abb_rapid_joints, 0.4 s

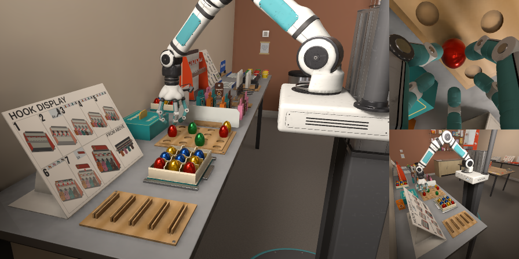R joints 16 41 98 0 41 -105, 594 -158 88, 0 0 -100, 2 100 0, 51, tips 0 -34 146, 32 -10 146, 20 27 146, -20 27 147, -32 -10 147. Torso joints 694. Base. Camera 170 1031 467, 25 -91 -32, -96 -27 1
MoveAbsJ [16.5,41.2,98.0,-0.1,40.6,-105.3], vmax, fine, tool0;
g_MoveTo 51.3;
Set_thumb [0.0,-33.8,146.4];
Set_index [31.7,-10.3,146.3];
Set_middle [19.8,27.1,146.4];
Set_ring [-19.7,27.3,146.6];
Set_little [-31.9,-10.4,146.8];
Set_torso [694.1];
Set_base [0.0,0.0,0.0];

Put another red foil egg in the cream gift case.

MoveAbsJ [16.4,45.2,97.1,-0.1,37.6,-105.2], vmax, fine, tool0;
g_MoveTo 37.4;
Set_thumb [0.0,-26.5,146.4];
Set_index [25.3,-8.6,146.3];
Set_middle [15.1,21.0,146.5];
Set_ring [-14.9,20.8,146.7];
Set_little [-23.8,-7.3,146.8];
